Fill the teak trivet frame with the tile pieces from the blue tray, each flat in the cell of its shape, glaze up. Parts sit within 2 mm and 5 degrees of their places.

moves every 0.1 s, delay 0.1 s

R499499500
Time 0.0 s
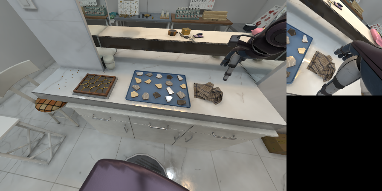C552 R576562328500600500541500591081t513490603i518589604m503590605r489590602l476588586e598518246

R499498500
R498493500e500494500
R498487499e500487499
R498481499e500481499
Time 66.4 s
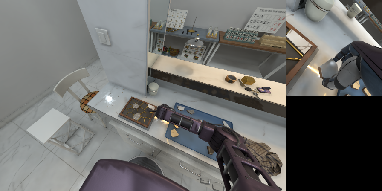C552 R527659334501600502546498589027t512512604i513565606m505537554r491535548l482534544e572599272

R442503502500505500500e446470541
R450505501500504500500e449485525
R459506499500503500500e456496513
R472506499e469502505
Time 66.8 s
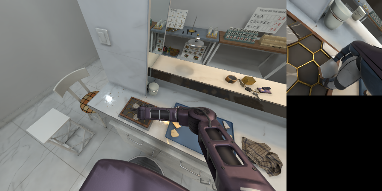C552 R505661334501600502551498586027t512512604i513565606m505537554r491535548l482534544e551589287

R482505499500501500500
R491503499
hold
hold
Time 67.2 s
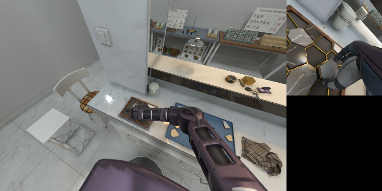C552 R498662334501600502553498585027t512512604i513565606m505537554r491535548l482534544e542590289

hold
hold
Rt501508499i500492499r500501500
R501500500
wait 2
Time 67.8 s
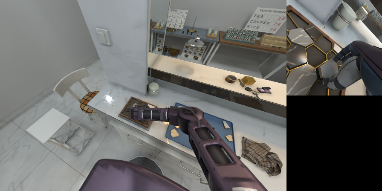C552 R498663335501600502553498585027t513512604i512565605m505537554r492536548l482534544e542591289

R500500499
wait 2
R500502500500499500500
R500504501500498500500e501506497
R500505501e501509495
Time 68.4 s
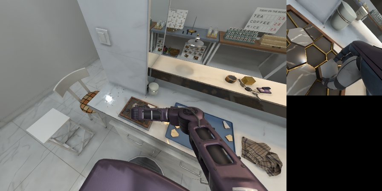C552 R498663335501600502552498585027t513512604i512565605m505537554r492536548l482534544e542591289

R500505500e501509495
R500504499e500508495
R499504499t500506499i501494499e500508495
R499503499t500502500i500498500e500507496
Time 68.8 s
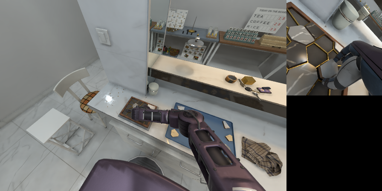C552 R499665335501600502551498586027t513512604i512565605m505537554r492536548l482534544e542594287

R500503499t500499500i500501500e500506496
Rt500497500i500503500e500504497
R500500500t500495500i500505500
hold
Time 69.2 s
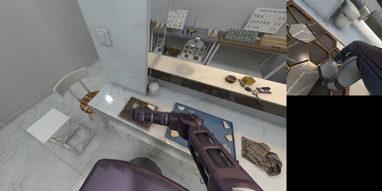C552 R499667335501600502551498586029t513510604i512567606m505537554r492536548l482534544e542597285

R499499500t500498500m500499503r500500501l500499502
R499494500m500499506l501498503e501493505
R501489500m500499506r500497504l500499504e504486508
R509485502499499499500m500500505r500499503e511484508
